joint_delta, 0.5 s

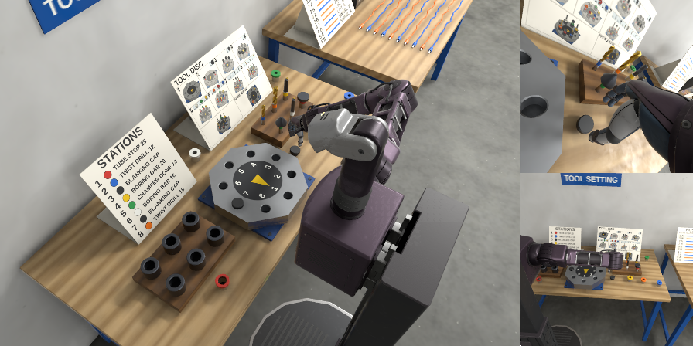R joints 24 86 -61 104 30 -44 89, 395 -471 879, 0 0 -100, 80 -60 0, 56, tips 13 5 104, 20 74 105, 6 74 106, -8 33 55, -18 33 50. Torso joints 734. Base. Camera -47 472 1997, 33 -52 -79, -84 -54 1

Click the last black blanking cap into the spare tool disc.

R477431494431445488564503t500499500i500501500m500502500r500500499l500501500 B500500500
